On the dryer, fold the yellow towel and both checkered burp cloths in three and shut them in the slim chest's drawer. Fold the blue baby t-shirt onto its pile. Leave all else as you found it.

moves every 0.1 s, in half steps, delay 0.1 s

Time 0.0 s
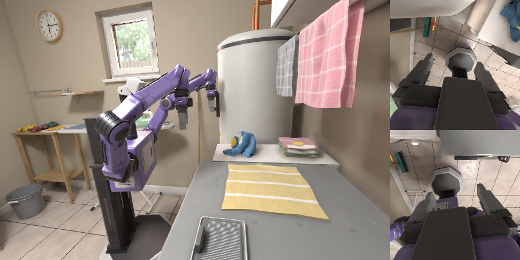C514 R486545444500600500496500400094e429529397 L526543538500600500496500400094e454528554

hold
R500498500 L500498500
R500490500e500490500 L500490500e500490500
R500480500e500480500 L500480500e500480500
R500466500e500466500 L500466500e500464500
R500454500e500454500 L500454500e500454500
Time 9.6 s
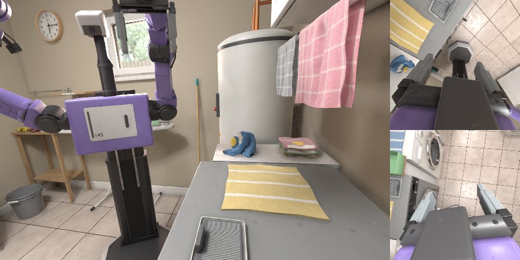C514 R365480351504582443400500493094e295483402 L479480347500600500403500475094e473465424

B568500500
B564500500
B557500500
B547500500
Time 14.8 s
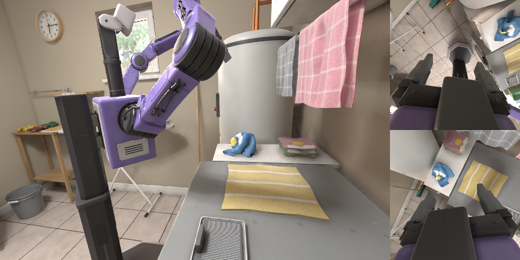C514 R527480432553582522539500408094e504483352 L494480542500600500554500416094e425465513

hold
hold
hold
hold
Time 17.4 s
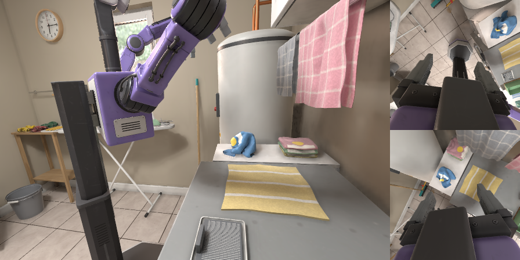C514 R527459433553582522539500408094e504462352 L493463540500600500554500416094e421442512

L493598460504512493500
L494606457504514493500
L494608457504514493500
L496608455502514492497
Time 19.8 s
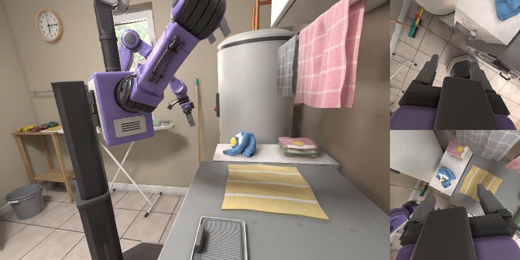C514 R527459433553582522539500408094e504462352 L494562502531595501510498400072e426442501

L513576468499516481500
hold
Le515508485
hold
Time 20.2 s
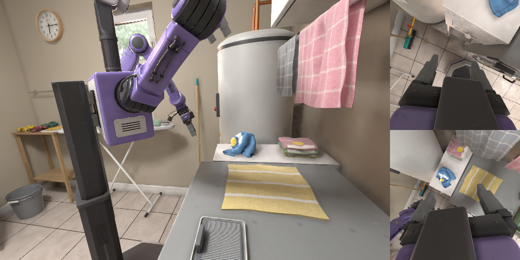C514 R527459433553582522539500408094e504462352 L495570498537593500504498400072e433446499

hold
L500500500e501500488
Le502500486
hold
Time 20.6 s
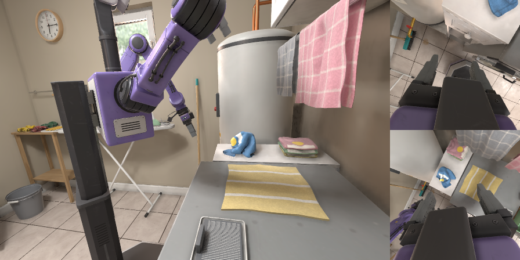C514 R527459433553582522539500408094e504462352 L495570499537593500504498400072e433446497

L503506497501502498496
L508534486500508492500e525524534
L515564475501516484497e546552578
L520590466500520479500e564582610
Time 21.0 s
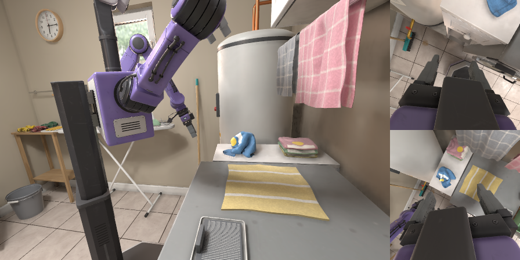C514 R527459432553582523539500408094e504462352 L496573497540592498501498400065e436448500

L523604463501524475496e570606618
L528606460499524475500e569622607
L527604458500524473500e562628587
L524588461498520477500e548614564
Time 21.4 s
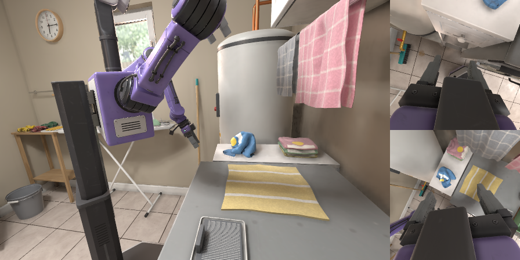C514 R527459433553582522539500408094e504462352 L500589491550587493489499401061e446464516

L518570468499516481500e535596544
L512544479500510487500
hold
hold
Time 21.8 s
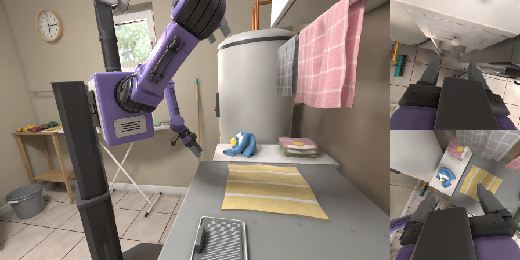C514 R527459433553582522539500408094e504462352 L503598487556582489482500402061e451476521

hold
hold
L502502501
L506510500
L515522498
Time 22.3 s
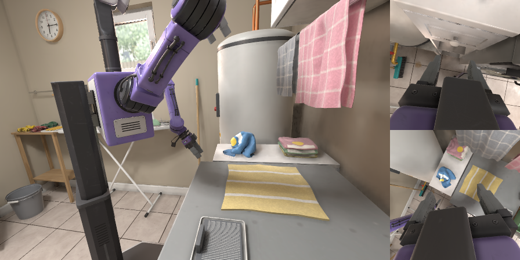C514 R527459433553582522539500408094e504462352 L503598487556582489482500402061e451477521

L526538495
L537552494
L544560492
L546566492
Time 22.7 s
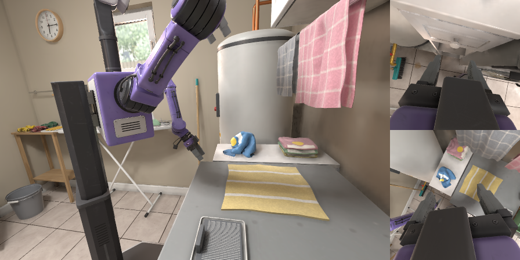C514 R527459433553582522539500408094e504462352 L507604487556582489482500402061e454484520

L548566491
L546566492
L540558493
L533546495
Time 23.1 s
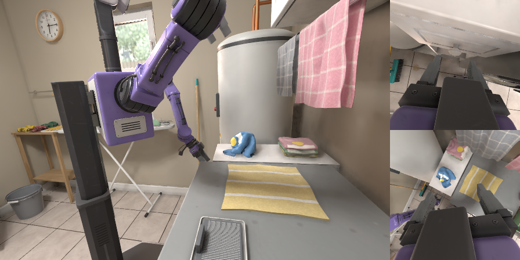C514 R527459433553582522539500408094e504462352 L514614486556582489482500402061e458494517

L520528495
L511514497
hold
hold
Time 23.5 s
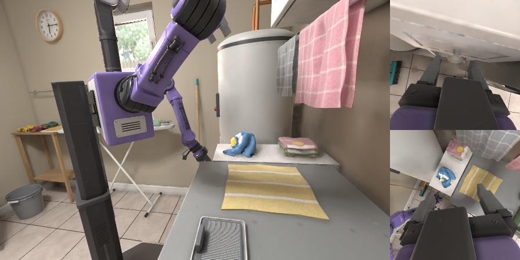C514 R527459433553582522539500408094e504462352 L517618485556582489482500402061e459498516

hold
L506504500
L513508498
L520512497
L520512495
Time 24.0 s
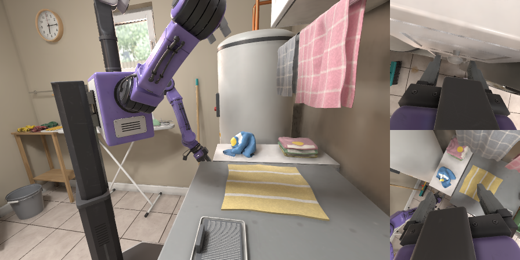C514 R527459433553582522539500408094e504462352 L518619485556582489482500402061e459499515

L515508498
L509506498
hold
hold
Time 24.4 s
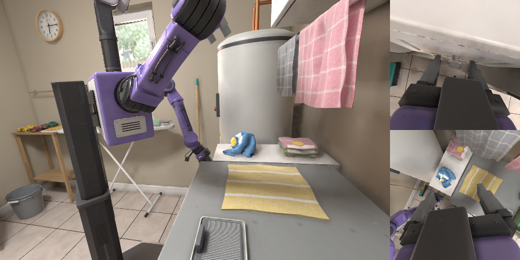C514 R527459433553582522539500408094e504462352 L521620484556582489482500402061e460501514

hold
L500498500500500500494
hold
hold
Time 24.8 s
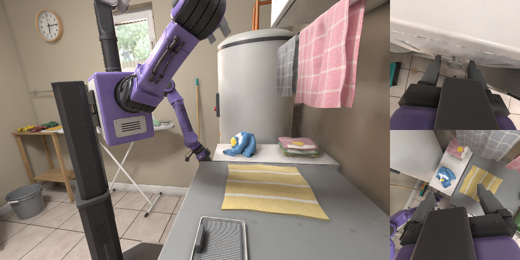C514 R527459433553582522539500408094e504462352 L521620484556582489482500402055e460501514

L500500500500500500494
hold
L500500500500500500494
hold
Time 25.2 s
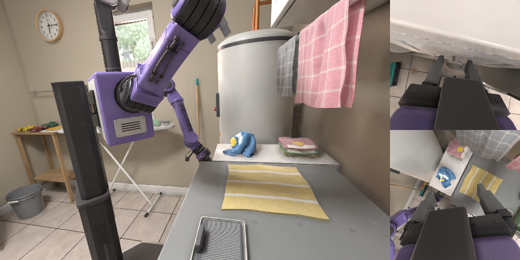C514 R527459433553582522539500408094e504462352 L521620484556582489482500402043e460501514

L500500500500500500494
hold
L500500500500500500494
hold
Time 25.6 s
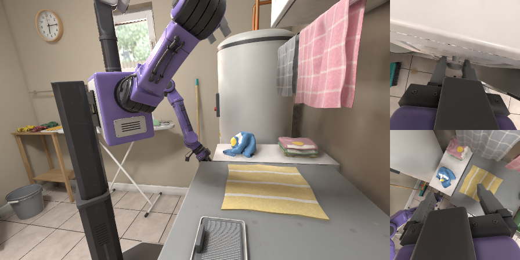C514 R527459433553582522539500408094e504462352 L521620485556582489482500402033e460500514

L499500498500500500494
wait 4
L494500500
L489500501
L479500502
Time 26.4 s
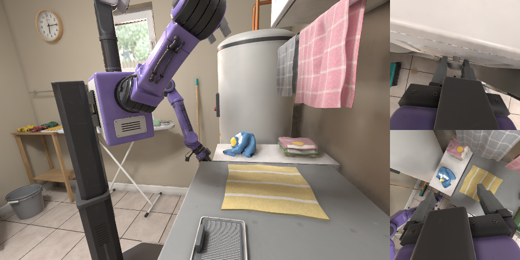C514 R527459433553582522539500408094e504462352 L521620485556582490482500402033e460500514

L469500506
L460500507
L454500508
L449500510501500504500
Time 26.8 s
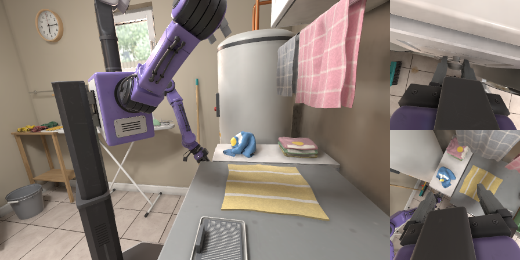C514 R527459433553582522539500408094e504462352 L516620486557582490482500402033e459500516

L445500511500500506500
L440502512501500511500
L436502513500500513500
L430502511502500513500e491480518
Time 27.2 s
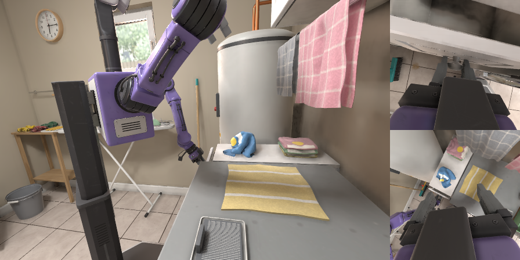C514 R527459433553582522539500408094e504462352 L508620488554584490482500402033e458497519

L426502512502500513500e491482518
L421502513502500513500e491482518
L419502512500502513500e492482514
L413502514500502513500e492482514
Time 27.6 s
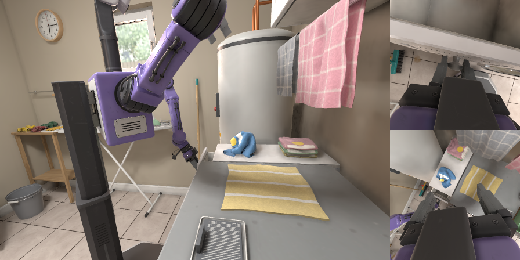C514 R527459433553582522539500408094e504462352 L498620490549587492482501402033e456494521

L409502513500502513500e488484521
L402502515500502515500
L400500515500502515500
L394500515500502515500
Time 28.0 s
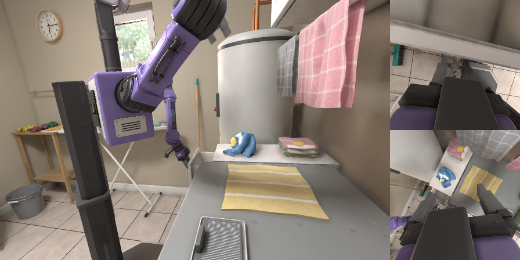C514 R528459433553582522539500408094e504462352 L483621493543590493482501402033e454492524

L394500515500500513500
L403500511500500513500
L419500508
L443500502
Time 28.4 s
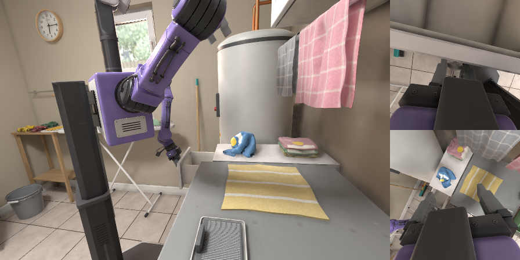C514 R527459433553582522539500408094e504462352 L470621496539592494482501402033e452491528

hold
hold
hold
hold
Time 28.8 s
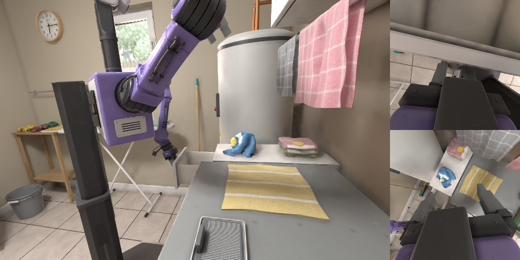C514 R527459433553582522539500408094e504462352 L467621497538592494482501402033e452491529

hold
L483500493499502504500
L474500497
L456500502
L444500507499502504500
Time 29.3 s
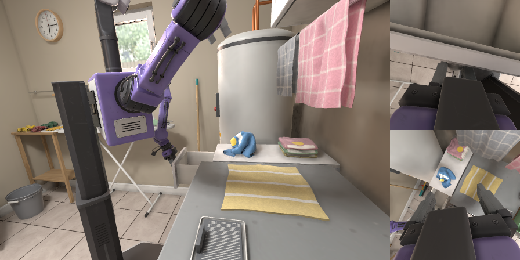C514 R527459433553582522539500408094e504462352 L465621497537593494482501402033e451491529

L435500510
L430500513498500506500
L432500513
L431500515498500506500
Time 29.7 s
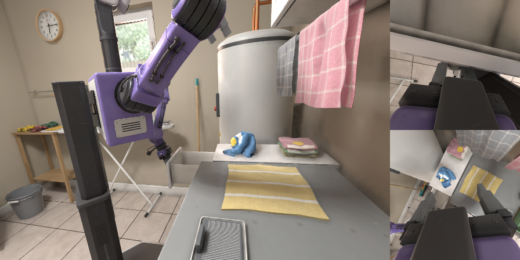C514 R527459433553582522539500408094e504462352 L456621500536593494482501402033e449492533

L440500514
L450500513499500504500
L466500509499500504500
R498500501
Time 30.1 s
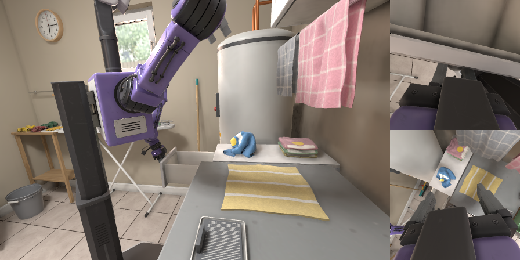C514 R527459433553582522539500408094e504462352 L448621501534594494482500402033e447493536

hold
hold
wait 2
L491500504
R498498499 L484500504
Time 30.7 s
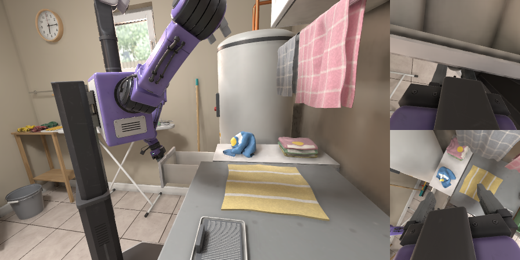C514 R527459433553582522539500408094e504462352 L447621502534594494482500402033e447493536

L471500506
L462500510e486510521
L460500509e483512524
L464500508
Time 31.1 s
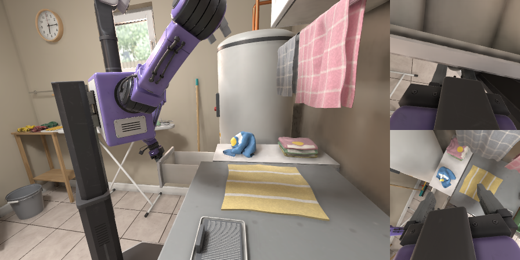C514 R527459433553582522539500408094e504462352 L443621503534594494482500402033e446495538

hold
hold
R495498503 L480500505
hold
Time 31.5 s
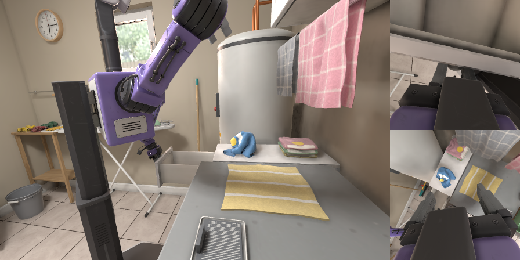C514 R528460432553582523539500408094e504462352 L442621503535594494482500402033e445495540

hold
L489500503501500504490
L498500499501500504527
L500500500
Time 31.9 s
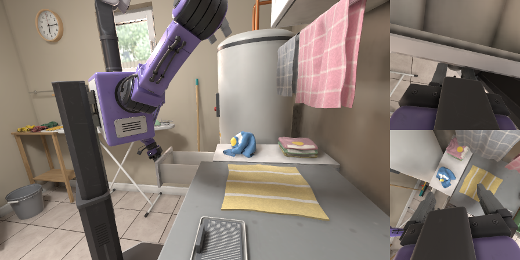C514 R528459433553582523539500408094e504462352 L441621503534594494482500402048e445495540

hold
R501500498 L509500498
R505502497
hold
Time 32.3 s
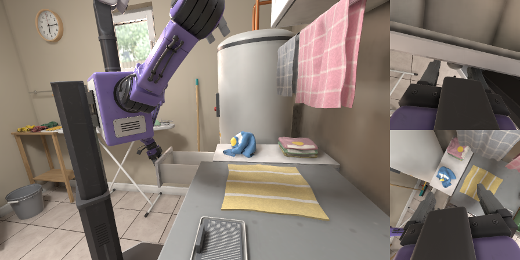C514 R527459433553582523539500408094e504462352 L442621503533594494482500402060e445495539

hold
hold
R497510503498494501500 L498488501501500504500
R498524508496488501500 L497472503501500511500
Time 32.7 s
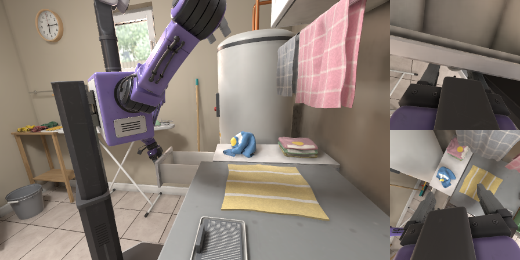C514 R527459433553582523540500408094e504462352 L442620503533594494482500402060e445494538

R499544512491476504500 L497452510505500520500
R497558516489468503500 L497434516506502529500
R497568518486462504500 L500422527508506531500
R494572519484460506500 L506416537508512531500
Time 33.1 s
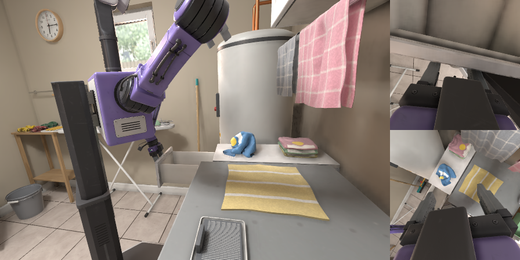C514 R527465435549583525550496413094e507466351 L442614504524597495481500402060e446480532

R494574521484460506500e528540498 L512414551508518529500
R493576523484460506500e529540502 L521414562508522529500
R493576523484460506500 L527414566510524530500
R494576521484460506496 L530416561508524529497
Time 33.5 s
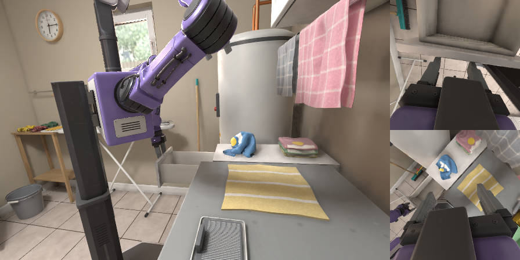C514 R526476438542587527567491426094e511472351 L444601511509600498472500404060e442461520

R494576519484458506500 L531420542508524523497
R495574517486458506493 L533424524506524516500
R494574519486458506500 L531430509504522509500
R494574519486460504495 L531434501501520504497
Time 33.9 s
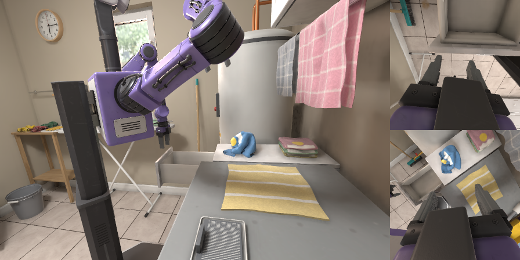C514 R525488441534590528581487443085e513477351 L448589518497600501461500408057e437451508

R494576521484460504500 L530436496499520502500
R494576519484460504495 L533438495500520500500
R493576519484458506500e519530512 L533440493498520499500
R493574519484458506495 L535440494499520498495
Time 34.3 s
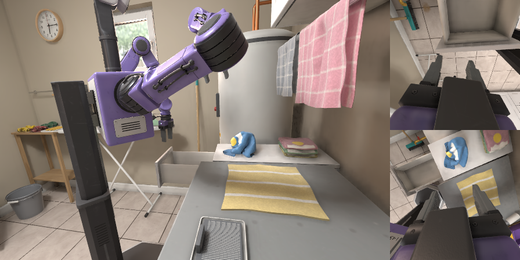C514 R524499444526593526591485462075e516481352 L453580517496600502451500413054e430445503

R493574517484458506500 L536442492499520498500
R494574519484460506495 L538442492499520498500
R494574519484460506500 L538444492498520499500
R495576517486460506494 L540446493498520499496
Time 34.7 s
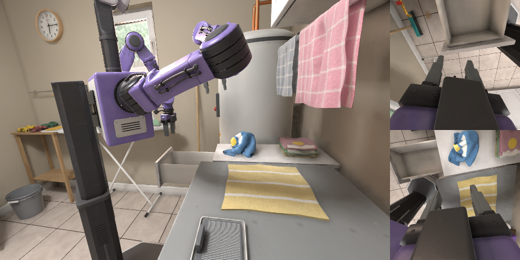C514 R523510446518596523598486484065e519484355 L458571516497600502442500418049e424441501

R495576517486460506500 L542448491498520499500
R496576515486458504495 L542450491498520499500
R495574517484458504500e521526527 L545450490499520498500e482490491
R495574517484458504495 L545452490499520498496e488492492
